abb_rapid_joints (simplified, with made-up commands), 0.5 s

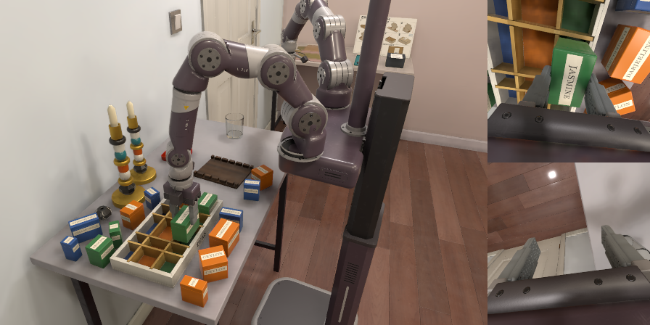R joints 51 33 24 76 0 48 -51, 353 -546 239, 0 0 -100, 0 100 0, 94. L joints 34 34 30 103 1 12 60, 343 379 115, 1 0 -100, -100 -9 -1, 51. Torso joints 912. Base. Camera -157 1041 813, 36 -77 -53, -91 -42 1
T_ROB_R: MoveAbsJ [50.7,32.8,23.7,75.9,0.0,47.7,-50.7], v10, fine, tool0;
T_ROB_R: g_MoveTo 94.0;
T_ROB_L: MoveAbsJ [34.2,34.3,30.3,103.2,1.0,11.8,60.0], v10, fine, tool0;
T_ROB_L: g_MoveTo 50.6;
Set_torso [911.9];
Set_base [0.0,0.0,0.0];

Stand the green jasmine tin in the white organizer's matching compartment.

T_ROB_L: MoveAbsJ [34.3,41.3,32.2,98.5,1.5,7.6,59.4], v100, fine, tool0;
T_ROB_L: g_MoveTo 40.6;
Set_base [0.1,-0.1,0.0];
